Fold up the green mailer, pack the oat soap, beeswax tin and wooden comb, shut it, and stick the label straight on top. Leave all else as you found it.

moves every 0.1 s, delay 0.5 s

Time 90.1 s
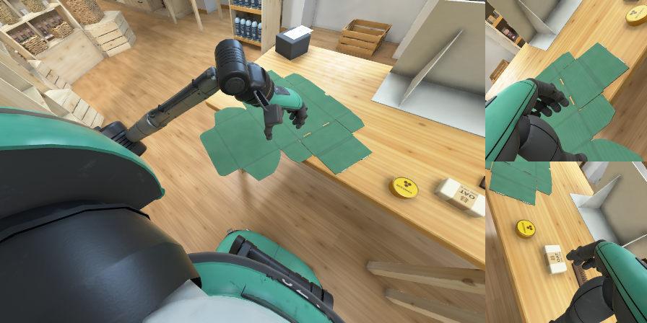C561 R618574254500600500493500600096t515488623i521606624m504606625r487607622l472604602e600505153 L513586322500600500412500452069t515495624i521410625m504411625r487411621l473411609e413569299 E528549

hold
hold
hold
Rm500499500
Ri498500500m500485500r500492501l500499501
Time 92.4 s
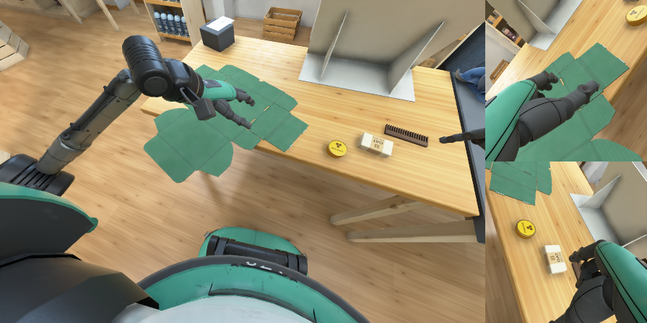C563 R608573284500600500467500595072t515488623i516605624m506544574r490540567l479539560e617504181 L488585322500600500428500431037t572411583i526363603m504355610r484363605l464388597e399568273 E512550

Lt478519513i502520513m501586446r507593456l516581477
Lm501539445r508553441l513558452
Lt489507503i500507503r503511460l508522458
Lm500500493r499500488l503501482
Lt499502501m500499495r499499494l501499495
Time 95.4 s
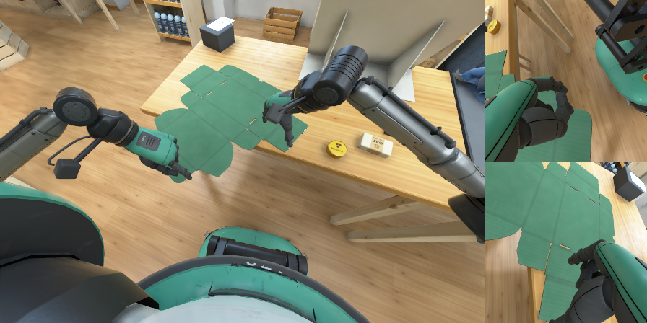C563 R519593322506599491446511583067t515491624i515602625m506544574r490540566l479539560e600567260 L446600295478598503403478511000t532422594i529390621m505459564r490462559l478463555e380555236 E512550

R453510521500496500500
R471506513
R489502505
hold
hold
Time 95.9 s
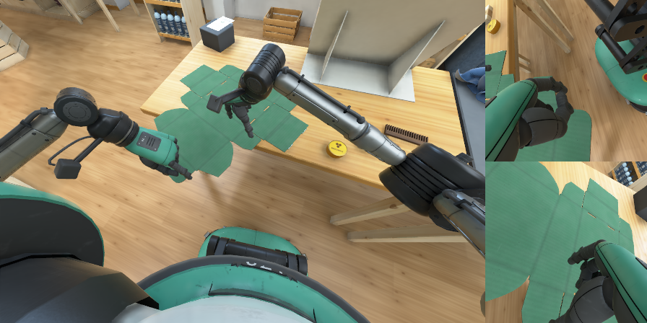C563 R490599333509599489440515578065t515492624i515601625m506544574r490540566l479539560e571566276 L446600294478597502403478511000t532422594i529390621m505459564r490462559l478463555e380554237 E512550

hold
hold
R500510500 L500508500
R501520500 L500516501
R501524499 L500521501
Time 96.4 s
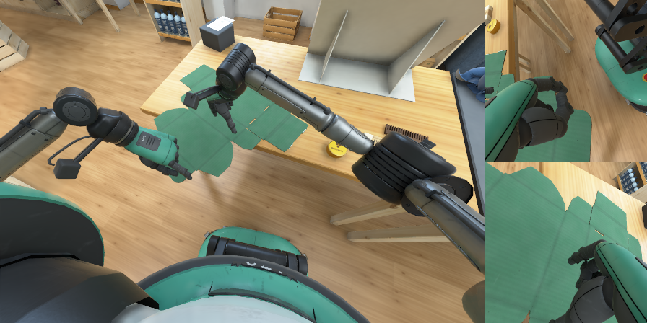C563 R482600337509599489438514577065t515492624i515601625m506544574r490540566l479539560e563565279 L446600294478597502403478511000t532422594i529390621m505459564r490462559l478463555e380555237 E512550

R500518500 L501520502
R500510500 L500520501
L500518501e499497503
L500512501
hold
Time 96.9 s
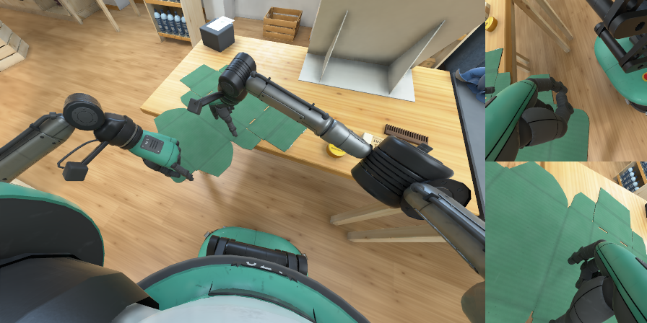C563 R483606337509599489438514577065t515492624i515601625m506544574r490540566l479539560e564567277 L446605295478597502403478511000t532422594i529390621m505459564r490462559l478463555e380555237 E512550

hold
hold
hold
R500501500
R500502500
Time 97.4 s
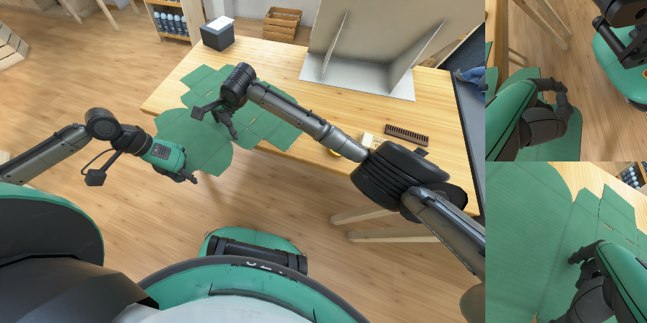C564 R483609337509599490438514577065t515492624i515601625m506544574r490540566l479539560e564568276 L446613295478597502403478511000t532422594i529390621m505459564r490462559l478463555e379553238 E512550

R500503499
hold
L500500500
R500503500
hold
Ri500499500 L500500500
Ri500498500
hold
Ri501497501
Ri501496501 L499500501
Ri501494502 L494500505
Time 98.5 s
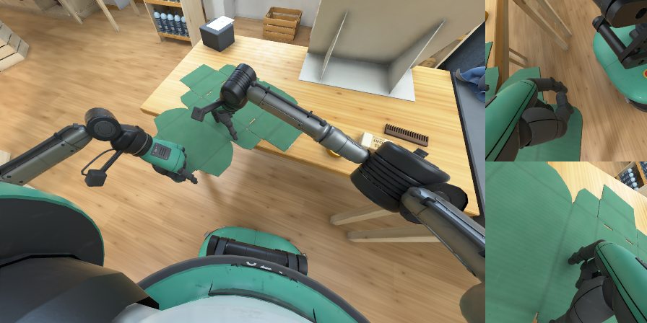C563 R483609337508599490438513577065t515492624i515601625m506544574r490540566l479539560e564568276 L446613295478597502403478511000t532422594i529390621m505459564r490462559l478463555e379554238 E512550

Ri501493502 L488499509
Ri501492502 L486499508500499500500
Ri502491502 L487500504500497500500
L486500502500495500500
Ri502491502 L482500503500493501500
Ri501492502 L479500505500492501500
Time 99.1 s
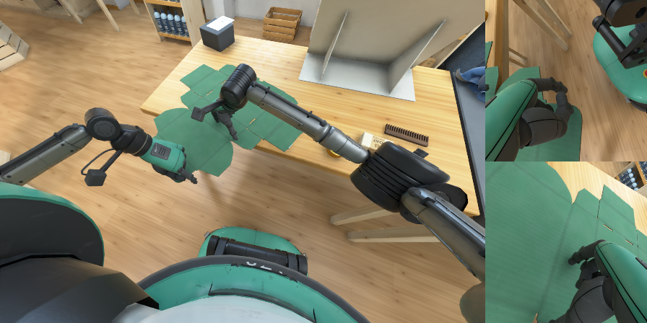C563 R482609337508599490438512577065t515492624i515600625m506544574r490540566l479539560e564568276 L445613296478597502403478511000t532422594i529390621m505459564r490462559l478463555e379554238 E512550

L477500506500491500500i499502501
Ri500495501 L477500507500491500500i499503502
L477500508500491500500
Ri500497500 L479500509500491501500i499504502
Ri500498500 L479500510500491501500
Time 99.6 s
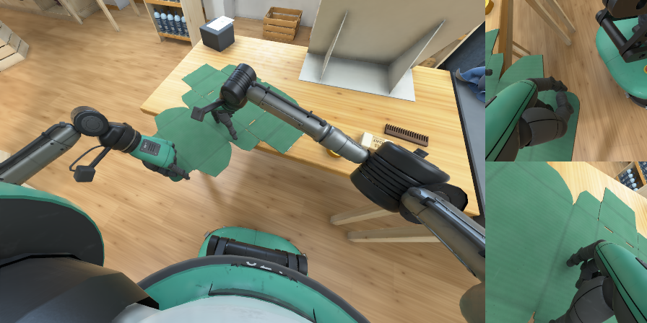C563 R482609337508599491438512577062t515492624i516595626m506544574r490540566l479539560e564568276 L436613298478597501403478503000t532422594i529388620m505459564r490462559l478463555e381556231 E512550

Ri500499500 L480500511500491500500
R501503500 L481499511500491500500
Ri500499500 L482499512500491500500i499501500
L482500513500491501500
Ri500498500 L484500514500491500500e498497504
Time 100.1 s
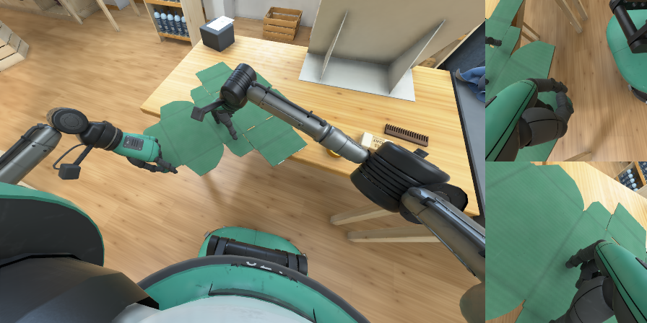C563 R482609337508599491438512577061t515492624i516594627m506544574r490540566l479539560e564568276 L426613302478597497403478488000t532422594i529389622m505459564r490462559l478463555e382559227 E512550

R501503499 L485500514500490500500
L486499515501490500500i499501500
Ri500497501 L486500515500491501500
L487499516500491500500
Ri500496501 L489500517500491500500i499500500
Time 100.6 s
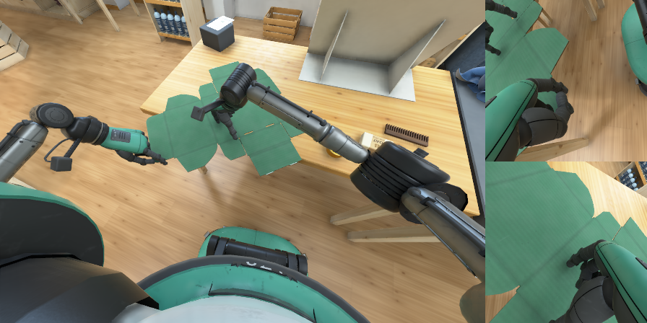C563 R482609337508599490438512577063t515492624i515596626m506544574r490540566l479539560e564568276 L417613307478597494406478475000t532422594i529391622m505459564r490462559l478463555e383559227 E512550

L490499518501491500500
Ri501496501 L491500518501491500500
L492499518500490500500
L493499518500490500500i499499500
L494500519500491500500
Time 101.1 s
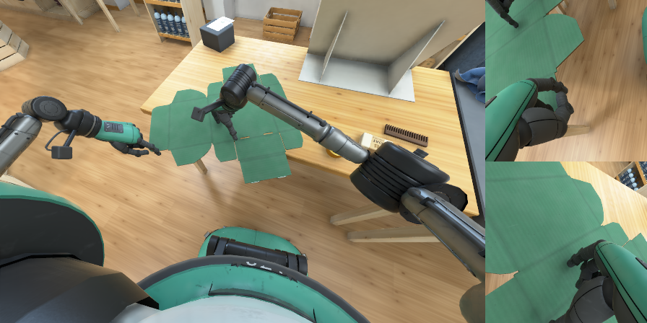C563 R482609337508599490438513577063t515492624i515596626m506544574r490540566l479539560e564568276 L409613315480597490412478458000t532422594i529391621m505459564r490462559l478463555e382558232 E512550

Ri501498500 L495500520501491500500
L497500520501491500500
L498499520500490500500
L499499520500490500500
L500499520500491500500i500498499
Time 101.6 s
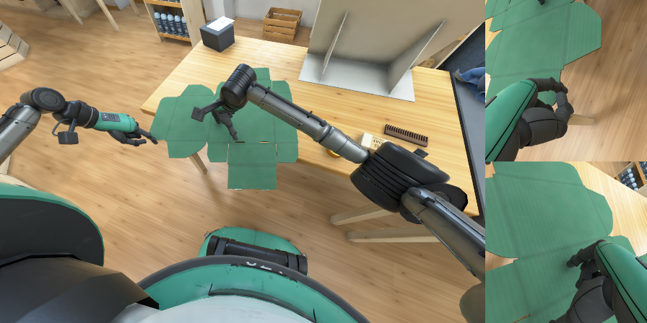C563 R482609337508599490438513577062t515492624i515595626m506544574r490540566l479539560e564568276 L405613323481597487419477446000t532422594i529391622m505459564r490462559l478463555e381557237 E512550

Ri502498501 L502500519501492500500
L502500518501492500500
Ri502497501 L502500511
hold
hold
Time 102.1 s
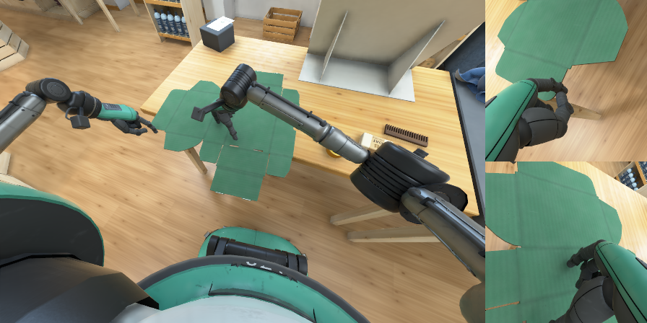C563 R483609337508599490438513577062t515492624i515595626m506544574r490540566l479539560e564568276 L404613332484597484429477434000t532422594i528391622m505459564r490462559l478463555e380554244 E512550

hold
R502490500i501498500 L505489486500504500500
R507478501498501499500 L511479473500508500500
R523478504499504500500i500502500 L522478468500513500500
R541490506499508500500i499507499 L533484473500517500500i500501500
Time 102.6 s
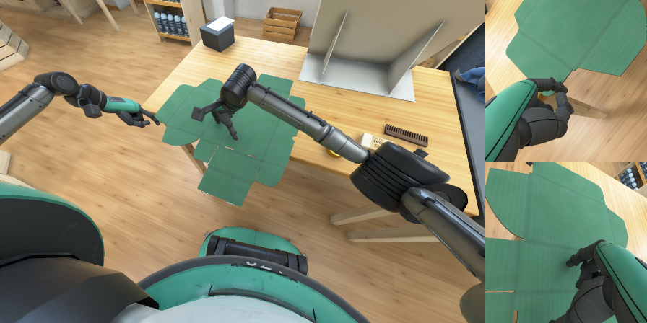C563 R483609337508599491438512577062t515492624i516595626m506544574r490540566l479539560e564568276 L404613339485597483436477427000t532422594i529390621m505459564r490462559l478463555e379551250 E512550

R553499510499511499500 L541488477499520501500
R555499511499511499500i499504499 L543488479499520501500
R554499510499511500500 L543488478499520500500e497490507
R552500509499511500500e530498489 L542489478499520499500
R540505507499508500500e522498491 L542489478499520500500
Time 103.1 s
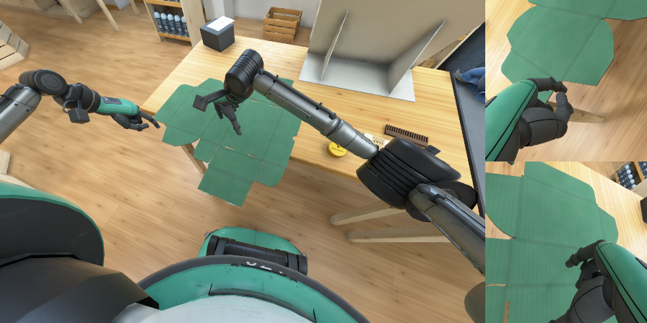C563 R491603338508599489442514580063t515492624i516597626m506544574r490540566l479539560e570567276 L413605329483598487425478438000t532422594i528389621m505459564r490462559l478463555e380554242 E512550

R526510505500505499500 L542489478500519500500
R511516502 L544491478500519500500
R504518501 L544494478499518499500
R500513500 L540497480499516499500
R500505500500500500500 L536500482500512499500e506428536
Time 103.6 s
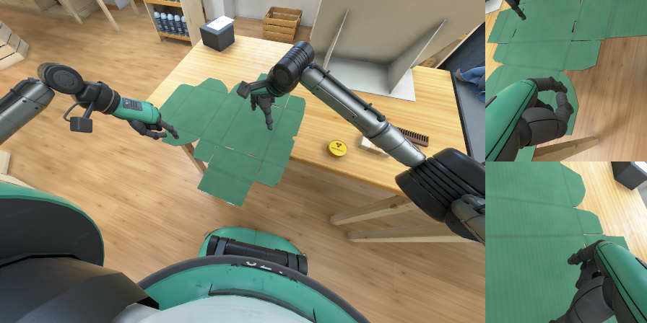C563 R515603343506599486457515589065t515492624i515601625m506544574r490540566l479539560e582567272 L431600319479597492409477464000t532422594i528390621m505459564r490462559l478463555e379550244 E512550

L536502483500511500500e516427539
L542504480500513499500e527439543
L548505478500515499500e536455547
L550505476500516499500e542466547
Ri500501499 L551506475499516498500e546476545
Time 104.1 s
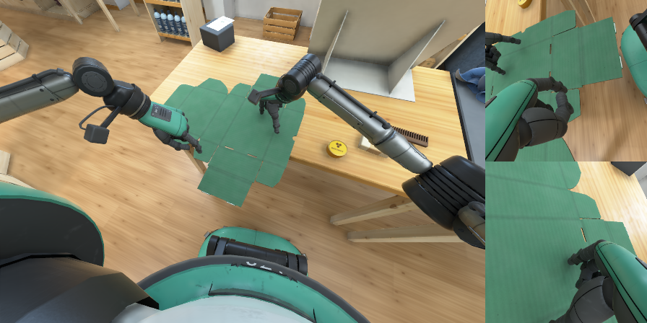C563 R519609344506599486460515590065t515492624i515600625m506544574r490540566l479539560e586569269 L452597309477597499403477494000t532422594i528390621m505459564r490462559l478463555e377534256 E512550

L550505476500516498500e549482541
L548506477500515498500e548491537
L542508479500513498500e540504531
L533512484500510498500e527517525
Ri500503498 L518518491e515525518
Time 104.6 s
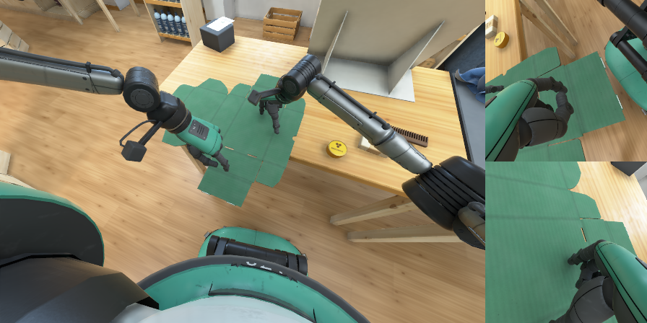C563 R519609344506599487460515590065t515492624i515601625m506544574r490540566l479539560e586569269 L474599299476597504405476517000t532422594i528390621m505459564r490462559l478463555e392505279 E512550

L507522498500502499500
Ri500504498 L501524501500500499500
Ri500505498 L500523500
Ri500505497 L500514500
Ri500505497
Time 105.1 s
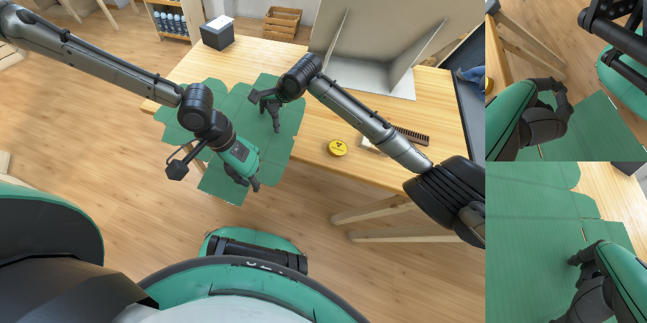C564 R519608344506599487460515590064t515492624i515599626m506544574r490540566l479539560e586569269 L494603289479597509411477538000t532422594i528390621m505459564r490462559l478463555e413501296 E512550

Ri500507497
Ri500508496
Ri500508496
R500501500i501508496
R500502500i501508496
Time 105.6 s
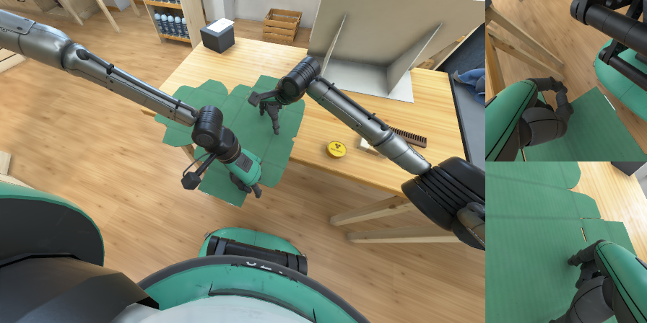C563 R519610344506599486460515590064t515492624i515600626m506544574r490540566l479539560e585569269 L494614289479597509411477539000t532422594i528390621m505459564r490462559l478463555e418510301 E512550

Ri501508496
R500503500i501508496
Ri500507496
Ri500507496
L500500501
Ri501507496
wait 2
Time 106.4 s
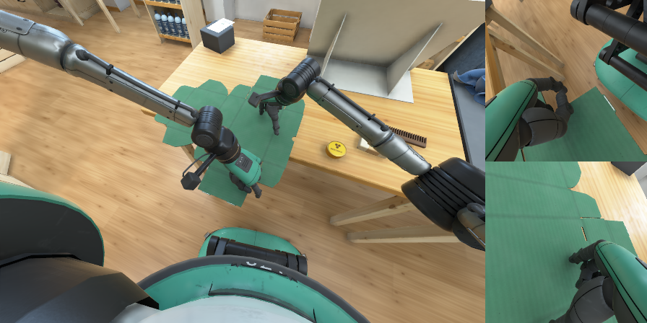C563 R520610344506599487460514590067t515492624i515605624m506544574r490540566l479539560e586569269 L494614290479597509411477538000t532422594i528390621m505459564r490462559l478463555e418510302 E512550

Ri501506497
L499500501
R499503501i501505497 L495500503
Ri501505497 L491500506
R500503500i501505497 L489500507
R500503500i501506497 L488500507
Ri501506497 L487500504500498500500
Ri501505497 L484500502500497500500
Ri501505497 L478500502500495500500i500501501
Ri501504497 L471500502500493500500
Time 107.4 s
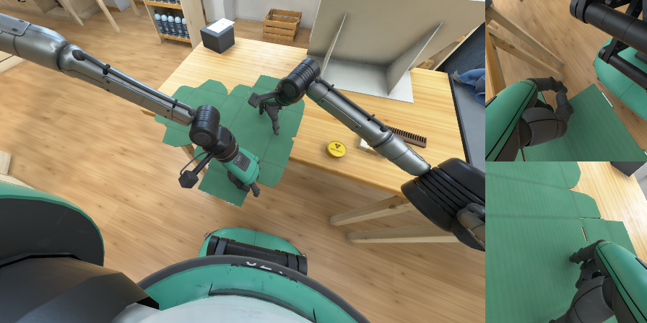C563 R519610344506599487460514590067t515492624i515605624m506544574r490540566l479539560e585569269 L493614291479597509411477538000t532422594i528390621m505459564r490462559l478463555e416510301 E512550

Ri500503498 L466500503500492501500
R500503499i500502498 L464500504500491501500
Ri500501498 L463500507500491501500i501502501
Ri500500499 L463500508500491501500e463518459
R501503500i499499499 L464500510500491501500
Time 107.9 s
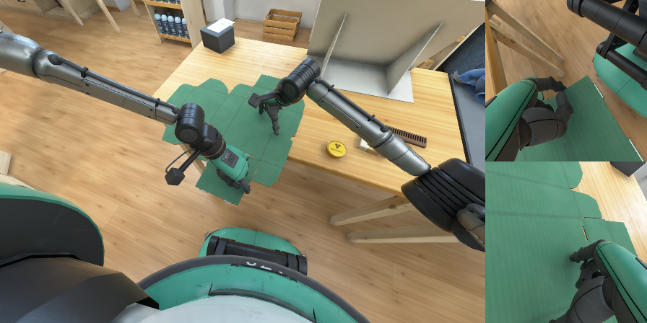C563 R519611344506599487460514590068t515492624i515607623m506544574r490540566l479539560e585570269 L485614292479598508409478535000t532422594i528389621m505459564r490462559l478463555e407510296 E512550

Ri499499499 L465500511500490501500
Ri499498499 L466499513500490501500
Ri499498499 L467499513500491500500i499501500
R501504499i500497500 L468500514500491500500
Ri500494502 L468500515500491501500
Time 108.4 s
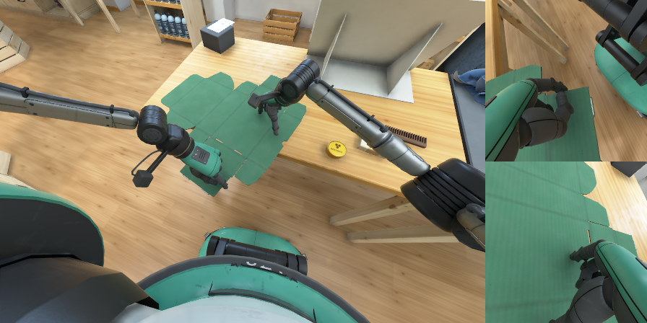C563 R519611344506599487459514590069t515492624i516609623m506544574r490540566l479539560e586570269 L467613294478597505405478521000t532422594i529390621m505459564r490462559l478463555e389515279 E512550

Ri500492503 L468500518499491502500i499502501
Ri500490504 L470500520499491502500
Ri500489504 L472499521500490501500
Ri501488504 L473499522500490501500e500503496
Ri501488504 L475500523500491500500e499498501
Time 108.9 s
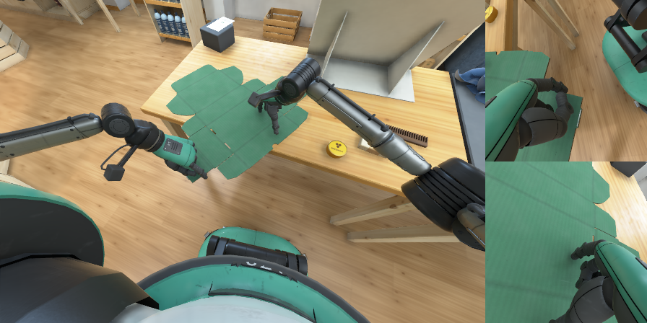C563 R519610344506599488459514590070t515492624i514610621m506544574r490540566l479539560e586569269 L451613300479598502402479505000t532422594i529390621m505459564r490462559l478463555e377539251 E512550

Ri501488504 L477500525500491501500
R502505499 L478500526501491500500
Ri501489503 L479499527501490500500
L481499527500490500500i499501500
R501504498 L483499528500491501500
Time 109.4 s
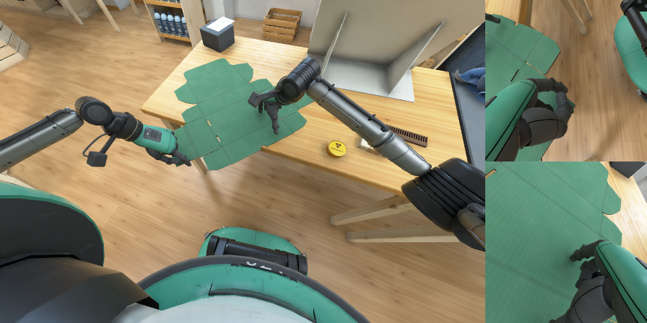C563 R519610344505599488459513591067t515492624i514606623m506544574r490540566l479539560e586569269 L436613309478598497403478489000t532422594i529390622m505459564r490462559l478463555e377547243 E512550

L485500530500491500500i498501500
R501505499i500492502 L488500530500491500500
L489499531500490500500i498500500
L489499531501490500500
Ri501494501 L491500531501491500500
